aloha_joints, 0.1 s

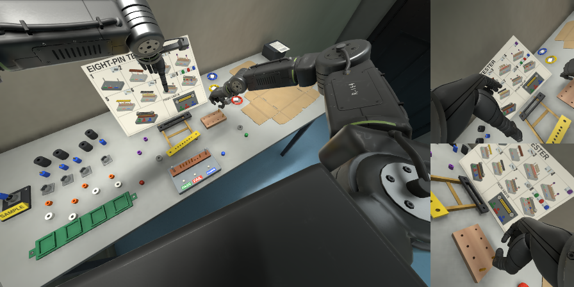R joints 88 47 -121 80 92 -20 3, 601 -253 884, 0 1 -100, 86 51 1, 6, tips 15 26 91, 15 53 92, 5 37 62, -9 34 56, -18 34 49. L joints 111 10 -106 89 74 -71 84, 567 -46 1120, 0 0 -100, -100 0 0, 81, tips 13 10 103, 18 -89 104, 3 -90 105, -11 -90 102, -24 -88 86. Torso joints 780. Base. Camera 117 -29 1434, 47 -21 -86, -40 -92 0
[1.945, 0.172, -1.857, 1.548, 1.295, -1.244, 1.462, 1.00, 0.013, 0.010, 0.103, 0.018, -0.089, 0.104, 0.003, -0.090, 0.105, -0.011, -0.090, 0.102, -0.024, -0.088, 0.086, 1.529, 0.828, -2.107, 1.400, 1.610, -0.354, 0.055, 0.07, 0.015, 0.026, 0.091, 0.015, 0.053, 0.092, 0.005, 0.037, 0.062, -0.009, 0.034, 0.056, -0.018, 0.034, 0.049, 0.780, 0.000, 0.000, 0.000]

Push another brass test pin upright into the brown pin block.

[1.946, 0.173, -1.857, 1.551, 1.295, -1.245, 1.463, 1.00, 0.013, 0.010, 0.103, 0.018, -0.089, 0.104, 0.003, -0.090, 0.105, -0.011, -0.090, 0.102, -0.024, -0.088, 0.086, 1.405, 0.790, -1.994, 1.221, 1.829, -0.375, -0.254, 0.08, 0.015, 0.026, 0.091, 0.015, 0.053, 0.092, 0.005, 0.037, 0.062, -0.009, 0.034, 0.055, -0.018, 0.034, 0.049, 0.780, 0.000, 0.000, 0.000]
